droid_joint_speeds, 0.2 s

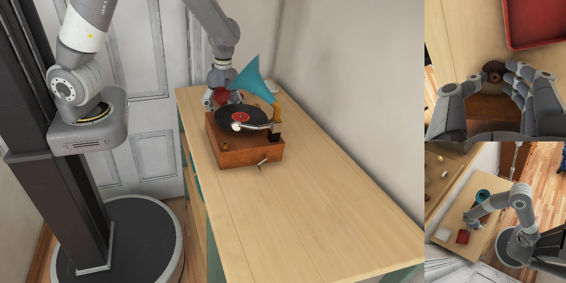R joints 24 25 40 121 -36 49 15, 502 81 30, 0 0 -100, 100 5 0, 34, tips 0 -29 175, 30 29 177, 0 28 177, -30 29 177. Torso joints 697. Base. Camera 282 -742 550, 17 77 -62, 98 -21 1

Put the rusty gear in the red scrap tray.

[0.00, 0.00, 0.00, 0.00, 0.00, 0.00, 0.00, 0.80, 0.000, 0.014, -0.004, 0.000, 0.000, 0.000, 0.000, -0.007, 0.001, 0.000, 0.000, 0.000, 0.000, 0.000, 0.000, 0.00]
